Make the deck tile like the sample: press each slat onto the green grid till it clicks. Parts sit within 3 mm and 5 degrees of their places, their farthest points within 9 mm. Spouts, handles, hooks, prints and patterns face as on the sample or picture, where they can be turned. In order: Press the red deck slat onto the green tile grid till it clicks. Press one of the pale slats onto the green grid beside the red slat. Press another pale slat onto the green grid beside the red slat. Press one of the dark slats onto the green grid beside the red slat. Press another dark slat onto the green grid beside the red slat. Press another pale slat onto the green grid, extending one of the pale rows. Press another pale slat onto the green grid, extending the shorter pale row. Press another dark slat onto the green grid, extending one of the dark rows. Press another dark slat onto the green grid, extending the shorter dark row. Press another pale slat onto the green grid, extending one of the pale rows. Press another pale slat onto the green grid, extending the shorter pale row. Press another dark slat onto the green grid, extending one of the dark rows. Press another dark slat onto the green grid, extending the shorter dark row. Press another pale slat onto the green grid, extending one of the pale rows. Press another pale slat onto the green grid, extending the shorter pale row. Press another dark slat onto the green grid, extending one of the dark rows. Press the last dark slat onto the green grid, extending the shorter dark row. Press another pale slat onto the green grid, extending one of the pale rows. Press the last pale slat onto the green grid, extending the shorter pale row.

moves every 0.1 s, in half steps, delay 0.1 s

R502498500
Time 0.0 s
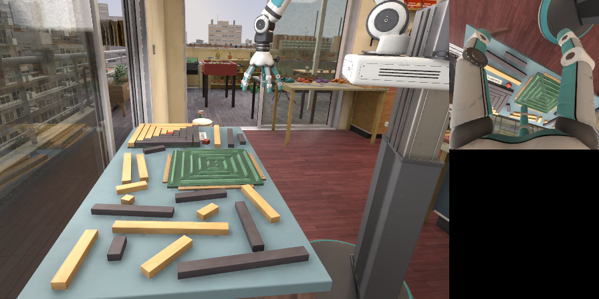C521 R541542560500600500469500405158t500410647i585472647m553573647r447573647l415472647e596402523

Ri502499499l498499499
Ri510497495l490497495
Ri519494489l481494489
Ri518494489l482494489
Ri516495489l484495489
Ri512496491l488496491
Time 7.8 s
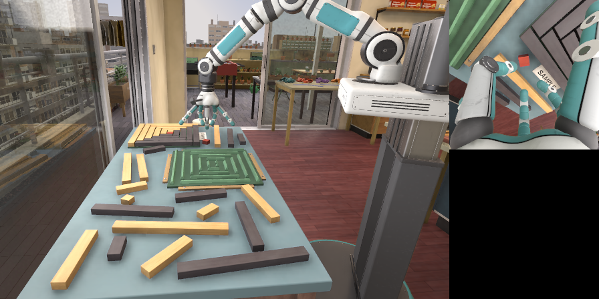C521 R483585548500600500498500600051t500466646i613463629m520527647r480527647l387463629e560458522

R502538500e498544502
R502532500e500540500
R502520500e502530500
hold
hold
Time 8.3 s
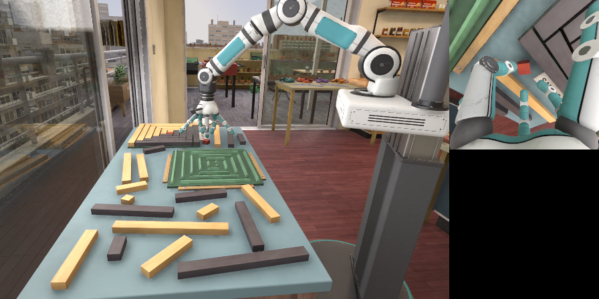C521 R482593548500600500498500600051t500466646i613463629m520527647r480527647l387463629e560469522

hold
hold
hold
R500504498500502502500
R499506496499502504500
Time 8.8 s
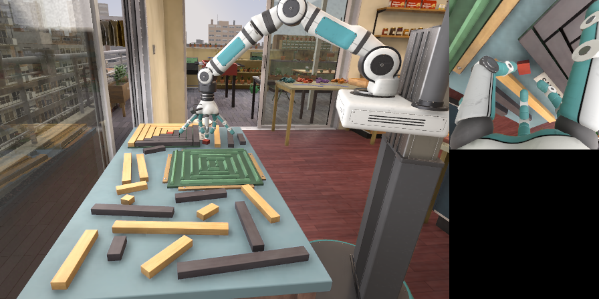C521 R482593547500600500498500600051t500466646i613463629m520527647r480527647l387463629e560469522

R501504496499502504500
hold
hold
R500518498500502502500t500501500m499499500r501499500
R497538495t500505500m497496500r503496500
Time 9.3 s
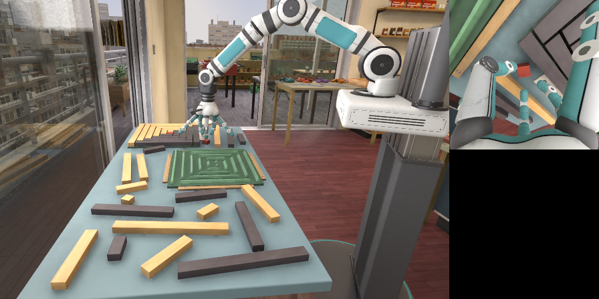C521 R482595547497600500500500600051t500467646i613463629m520527647r480527647l387463629e560469521

R499540496502502502500t500508500m495493500r505493500
R500528498t500510500m494491500r506491500
R504514501t500511500m493491500r507491500
Rt500502499i499501501m498498499r502498499l501501501
Rt500506497i495502504m496494497r504494497l505502505
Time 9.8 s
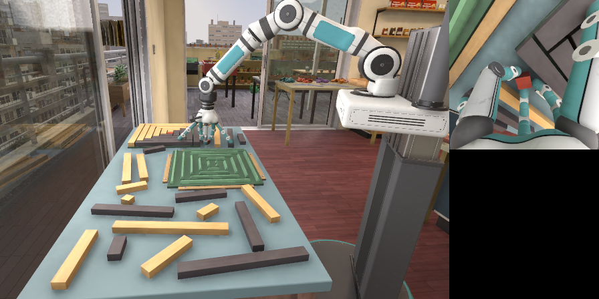C521 R481602546496600500501500600028t500479647i613463628m513518647r487518647l386463628e557473522

Rt500510495i494502505m494492495r506492495l506502505
Rt500512495m493491495r507491495
R504502501i494502505m494493496l506502505
R504500501m496497498r507489494
R502494500m499500500r506487493l506502505
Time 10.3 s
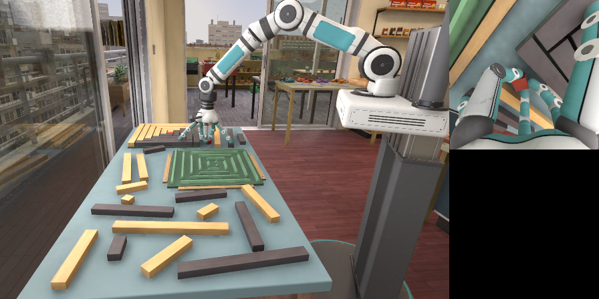C521 R481602546496600500501500600020t500482645i612463630m509511643r489519646l388463629e558473522

R502482500i494502505m499501500
R504466499i494502505r505486493l506502505
R506452493500498498500t500509495i494502505l506502505
R506448483499494496500i494502504l506502505
R511454459499490496500i494502504m499501500l506502504
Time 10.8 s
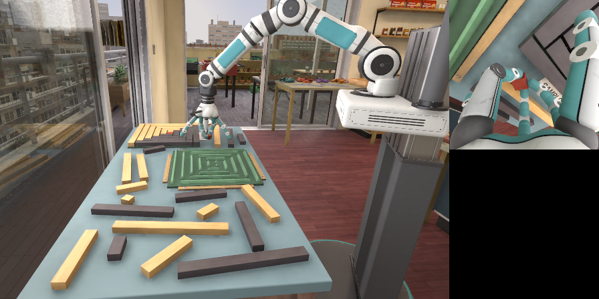C521 R482594545497600500500500600020t500482645i604466636m508512643r488518646l396466636e560469521

R515464436501486496500i494502504l506502504
R517478418501480496500i494502504r505486492l506502504
R521492408500478498500i494502504l506503504
R522498406500478500500i494502504m498495497r505486493l507503504
R522498406498478500500i494502503m498495498l506502503
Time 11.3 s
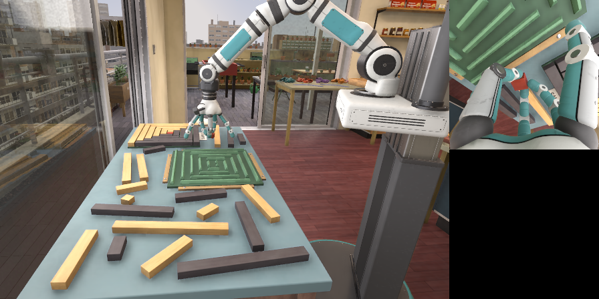C521 R486588524500600501483499599020t500482645i595469642m508513643r488518646l405469642e563460511

R522498406498478500500
R522498404500478500500i497501501m499500500l503501501
R522498404500476500500
R522498406498476500500
R521500408498478500500
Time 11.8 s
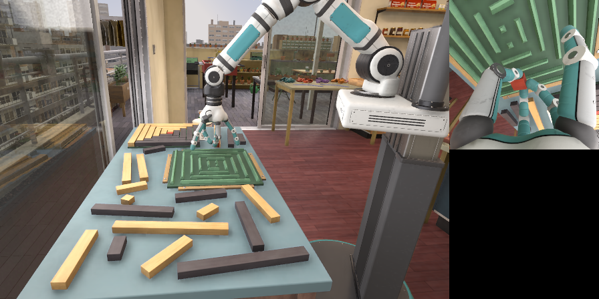C521 R492588498500600501462499592018t500482645i589471645m507510642r487517646l411471645e565455498

R522506413498480500500t499508496m500499499r507487493
R517514430500484500500
R512520453500488500500
R507526477
R506526493
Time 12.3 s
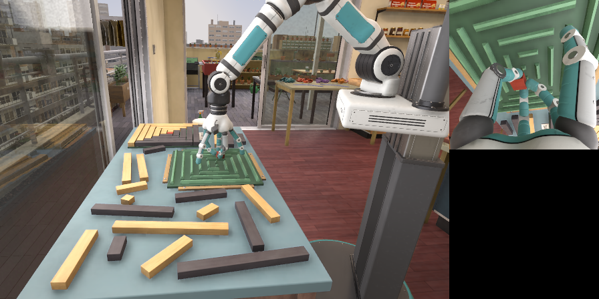C521 R496593478500600501448499585018t500482645i589471645m506509641r487517646l411471645e565456488

R504520501
R502512500
R502506500
hold
hold
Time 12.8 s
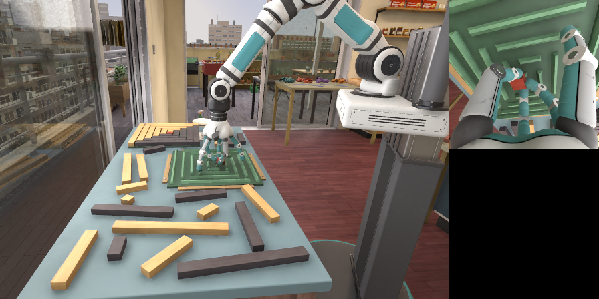C521 R496597478500600501448500585018t500482645i589471645m506509641r487517646l411471645e563458487

hold
R496498501500502500500t499506497m501502501r506491495
R490498498500506500500t499504498m502503502r505492496
R488502498500508502500t499502499m503504503r504493497
R490504498500506502500r503494497
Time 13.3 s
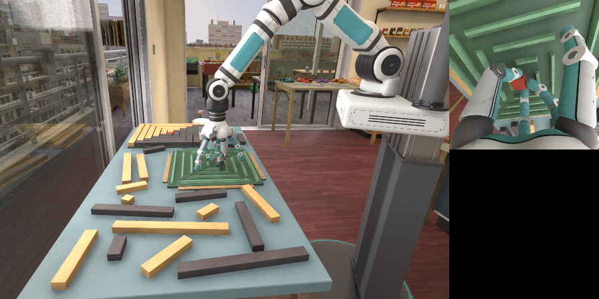C521 R494597478500600500451500587020t500481645i589471645m508511642r488518646l411471645e563459487

R496504499500504500500t500502499i502500499m502503502l498499499
R500504500t500502499i504499498r502495498l496499498
R502502500i505498498r501496498l495498498
R502500500t500502499i506498497l494498497
Ri505498497r501496499l495498497
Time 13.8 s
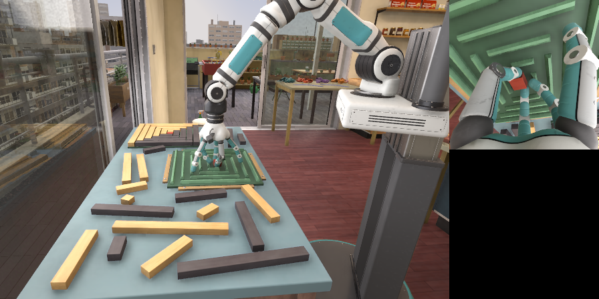C521 R493599477500600501453500588023t500480646i593469643m510514645r489517646l407470643e562461487

Ri504499498m501501500l496499498
Ri504499498l496499498
Ri503499498l496499498
Rt500501500r501497499l498499499
R504500501i499500500r500499500l501500500
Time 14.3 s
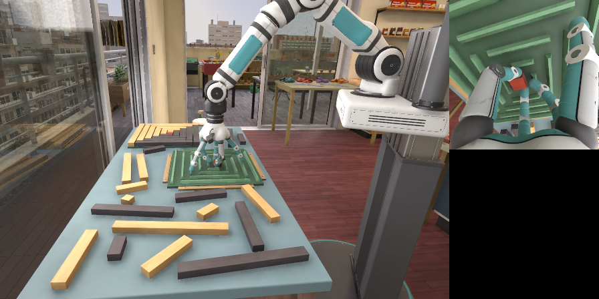C521 R493599477500600501453499588024t500480646i599468640m511515645r488517646l400468639e561461487

Rt500499500i498500501r500501500l503501501
R502500500
Rm501501500r499501499
R502498502t500498500m501502501r499501500
R502494502t500496500m503504501r497502500
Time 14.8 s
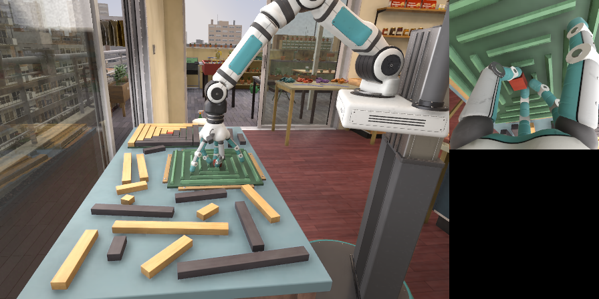C521 R493599477500600501453499588025t500479646i598468640m510515644r488519646l403468640e561461487

R502488500t500491500i505499497m507509501r496505500l495498497
R502484500t500490500i509498494m509512501r494507500l490497493
R503482505t500492500i512497492m507509501r495507500l489496492
R501484513i509497493m504505501l490497493
R499488526t500498501i506498495r498502500l493498495
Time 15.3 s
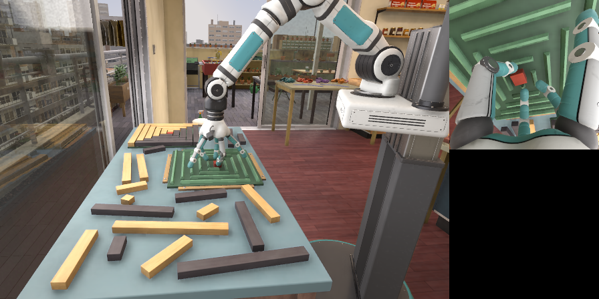C521 R493596478500600501453499588049t500467646i608465634m519526646r482526646l393465634e563459487

R496494538i504499497m501501501
R497498536
R499500526
R501500513i501500499
R503498505i502499498l500500499
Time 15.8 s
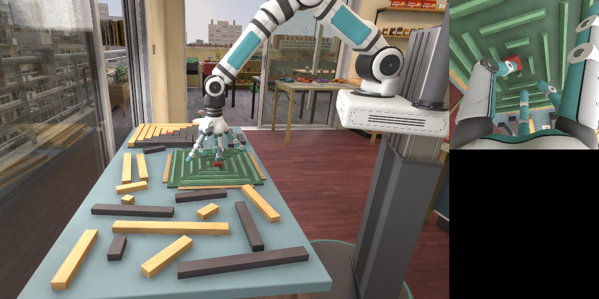C521 R492595486500600500453500588052t500466647i611464631m520528647r480527646l388464630e562459491

hold
Rl499500499
Rt500502500i500500499m499498500r500499500
R505498495500498500500t500506500m497496500r502496500
R509496488500494500500m497496500
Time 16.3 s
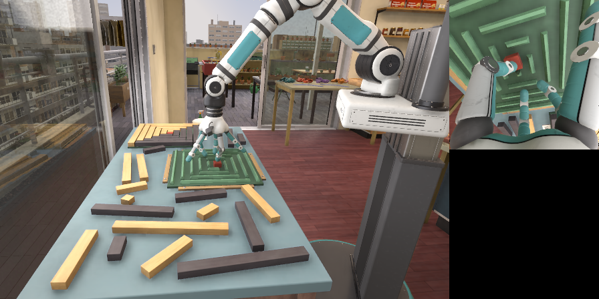C521 R492595486500600500453500588050t500467647i612464630m520527647r480527646l390464632e562459491

R513496478500490500500t500505500m497496500r503497500
R516498471498488500500m497497500r503497500l498499498
R516500471498488500500t500504499i500500501m498498499r502498500l499499499
R513504478500490500500t500501500i501500500m499499500r500499500l498499498
R506508489t500501500m499499500
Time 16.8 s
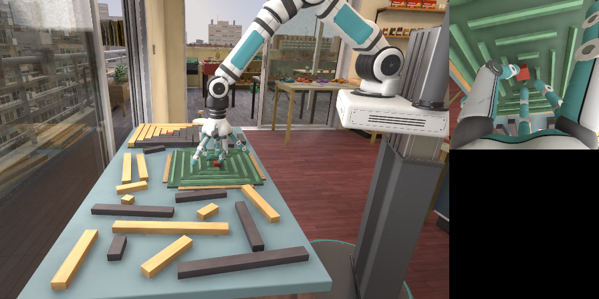C521 R495595479500600500444500583037t500474646i613463629m516522646r484522646l389464631e564458488

R504510499t500499500r501499500
R502508502r501499500
R502506500
R502504500
hold
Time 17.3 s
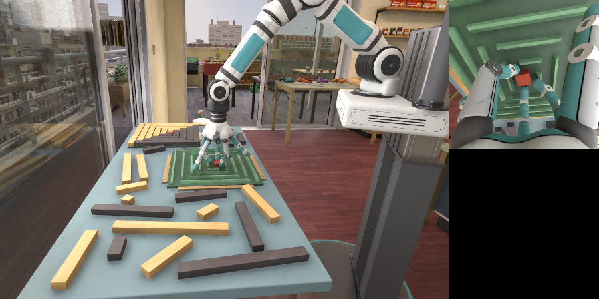C521 R495598478500600500443500582037t500474646i612464630m515521647r484521646l387463629e563459487

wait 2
Rt500503500m498497500r502498500
R502500500t500505500m497496500r503496500
R502502500m497496500
R504502501t500505500m497496500r503496500
R504502503t500504500m498497500r503496500
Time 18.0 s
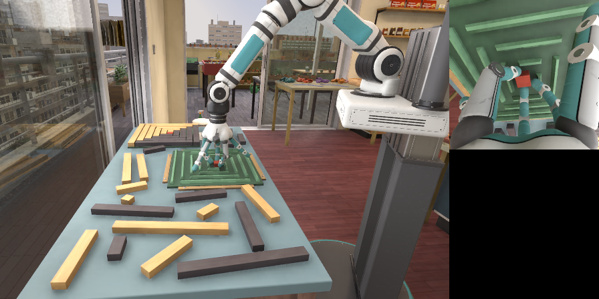C521 R495599478500600500443500582028t500478647i612464630m512518647r487518647l387463629e562459487

Rt500502499i500500499m499498499r501498499l501500501
Rt500503497i497501502m497497497r502497497l504501503
R502500500t500506497i495501504m495495497r503495497l506502505
Rt500507498i496501503l506502505
Ri498501502m496496498l506502505
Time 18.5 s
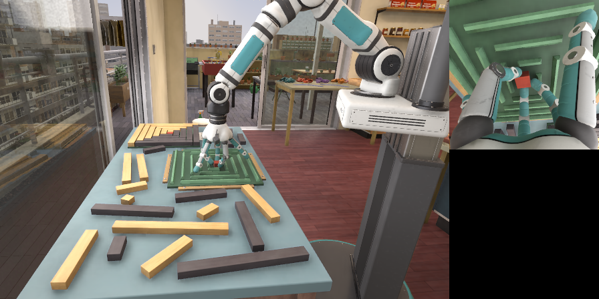C521 R495599478500600500443500582024t500480646i604466637m511516646r487517646l393465634e562460487

Ri499500500r504495498l506502505
Rt500506497l506502504
R504498501500502502500r505494497l505502504
R502496500500506502500
R502492502500508500500i503499498l504501502
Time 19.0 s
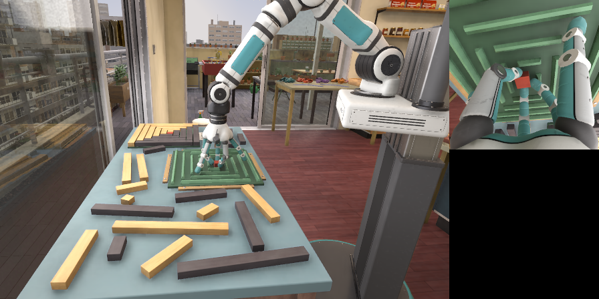C521 R495599478500600500445500584024t500481647i598468641m511515646r487518647l400467640e562459487

R502492502500508500500l500500499
R502494502500506500500l499500499
Rl503501501
R502498500
hold
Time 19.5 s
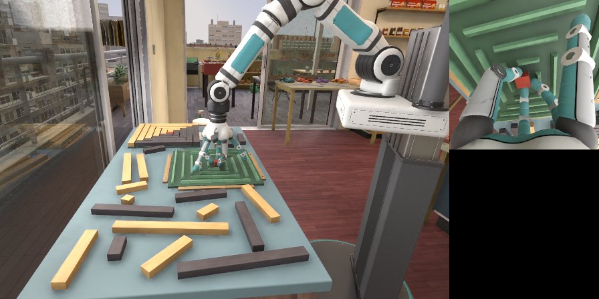C521 R495598478500600500449500586024t500481647i602467639m511515646r487518647l404469642e563459487

Rt500504498m497498499r503495498
R502496500t500501499m499499499r501498499l499500500
Rt500499500m501500500r500501500l498499499
Rm501501500r500501500
Rr500501500
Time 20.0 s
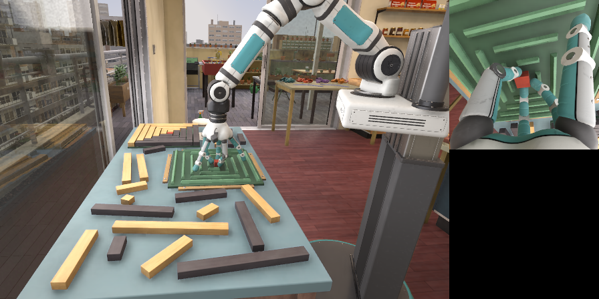C521 R495598478500600500449500586026t500479647i602467639m512516647r487518647l404469642e563459487

Rt500499500m500501500r499501500
R504496503t500497500m501503500r498502500
R504490503t500493500i504499497m504506500r496505500l494498497
R502486502t500491500i506498495m506508500r495507500l490497493
R499484504t500490500m507509500r495507500l488496491
